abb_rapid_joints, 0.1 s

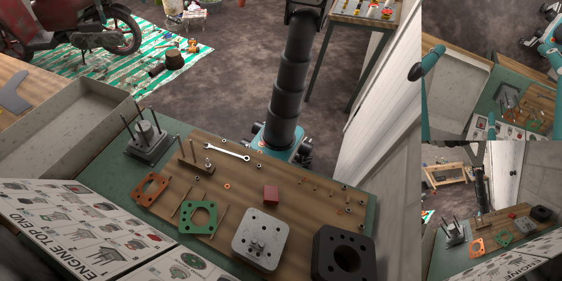R joints 65 94 -52 120 97 -100 -63, 385 -523 364, 0 0 -100, 0 100 0, 175, tips 0 -96 200, 83 48 200, -83 48 200. Torso joints 466. Base. Camera 864 224 662, -48 -40 -78, -57 82 -7
MoveAbsJ [64.8,94.0,-52.2,119.9,97.5,-100.0,-62.9], vmax, fine, tool0;
g_MoveTo 174.9;
Set_thumb [0.0,-96.2,199.6];
Set_index [83.2,48.0,199.6];
Set_middle [-83.2,48.0,199.6];
Set_torso [465.6];
Set_base [0.0,0.0,0.0];

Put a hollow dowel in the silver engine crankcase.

MoveAbsJ [62.0,94.4,-50.2,120.2,97.4,-99.1,-63.0], vmax, fine, tool0;
Set_torso [448.0];
